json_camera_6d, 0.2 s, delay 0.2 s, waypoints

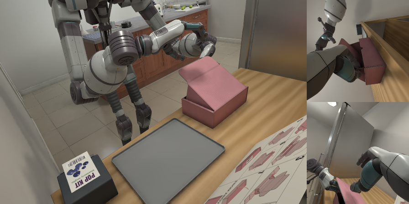R 133 -202 676, 73 24 64, 61 -66 -45, 75, tips 21 8 153, 30 103 155, 5 104 155. L 295 -122 822, 54 69 -48, 80 -25 54, 0, tips 21 -47 152, 29 -64 154, 5 -68 154. Base. Camera 1363, -14 -83 -54
{"right": {"position": [0.133, -0.202, 0.676], "rotation": [-0.312, -0.713, 0.629, 0.606, -0.658, -0.446], "gripper": 0.075, "thumb": [0.021, 0.008, 0.153], "index": [0.030, 0.103, 0.155], "middle": [0.005, 0.104, 0.155]}, "left": {"position": [0.295, -0.122, 0.822], "rotation": [-0.252, 0.678, 0.691, 0.804, -0.251, 0.540], "gripper": 0.000, "thumb": [0.021, -0.047, 0.152], "index": [0.029, -0.064, 0.154], "middle": [0.005, -0.068, 0.154]}, "base": [0.000, 0.000, 0.000]}

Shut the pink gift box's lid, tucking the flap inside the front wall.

{"right": {"position": [0.207, -0.198, 0.693], "rotation": [-0.333, -0.779, 0.531, 0.612, -0.607, -0.507], "gripper": 0.092, "thumb": [0.021, -0.002, 0.153], "index": [0.030, 0.113, 0.155], "middle": [0.005, 0.114, 0.155]}, "left": {"position": [0.296, -0.121, 0.821], "rotation": [-0.254, 0.677, 0.691, 0.804, -0.249, 0.540], "gripper": 0.000, "thumb": [0.025, -0.060, 0.148], "index": [0.029, -0.056, 0.151], "middle": [0.005, -0.065, 0.153]}, "base": [0.000, 0.000, -0.001]}
